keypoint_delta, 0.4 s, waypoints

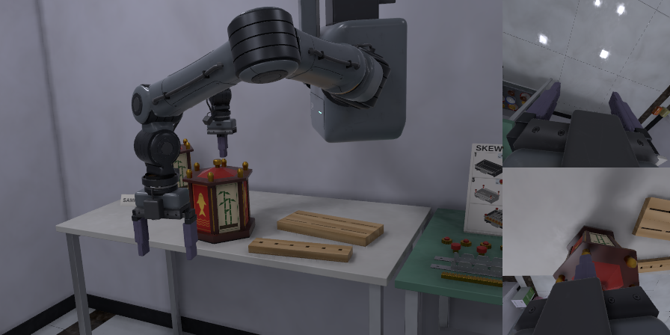R -120 373 1852, 0 100 0, 95 0 -31, 0. L -187 385 980, 0 100 0, -95 0 32, 94. Base. Camera 628, -1 23 97, 100 5 0

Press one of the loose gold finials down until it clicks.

R499510499503501501503501501 L500500500 B500500500
